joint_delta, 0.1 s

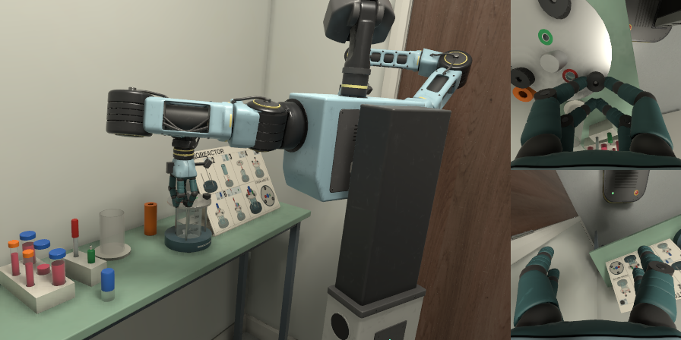R joints -2 125 24 115 -50 92 124, 366 -301 411, 0 0 -100, 0 100 0, 112, tips 19 -66 131, 19 66 131, -19 66 131, -19 -66 131. L joints 100 74 -112 121 -94 78 -130, 397 291 162, 0 0 -100, -100 -4 0, 18, tips 19 17 129, 19 -17 130, -19 -4 130, -19 5 130. Torso joints 771. Base. Camera -627 680 546, 82 -51 -24, -51 -86 8

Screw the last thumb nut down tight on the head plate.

L498498502497501500454485t499467480i501548458m500544451r500455452 B500500500
